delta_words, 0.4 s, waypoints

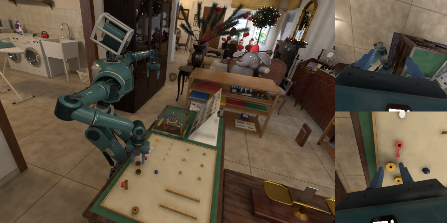R -97 677 685, 1 100 0, 100 -1 -4, 42. L -92 474 1522, 0 100 0, 95 0 -31, 86. Base. Camera 714, 4 47 88, 100 -9 0

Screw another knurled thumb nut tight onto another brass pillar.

R left 1 down 13 away 1 tipaway 0
